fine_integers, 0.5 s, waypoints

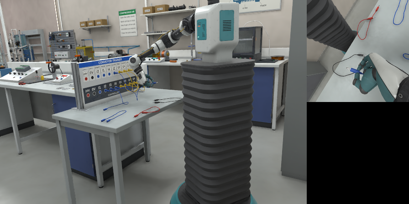R 123 -558 908, -83 5 -56, 46 64 -61, 1, tips 19 35 106, 19 57 107, 7 45 63, -10 43 56, -22 42 51. Base. Camera 905 1190 1256, -39 -89 -25, -91 42 -6
12307,-55837,90829,-9565,-19821,4409,123,1862,3483,10579,1853,5671,10735,670,4540,6262,-1005,4335,5553,-2194,4205,5070,0,0,0

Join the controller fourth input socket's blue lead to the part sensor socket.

15059,-57323,91661,-13785,-17670,2709,16,1945,3927,10390,1881,5262,10522,672,4452,6249,-1019,4364,5539,-2156,4203,5064,20,-69,0
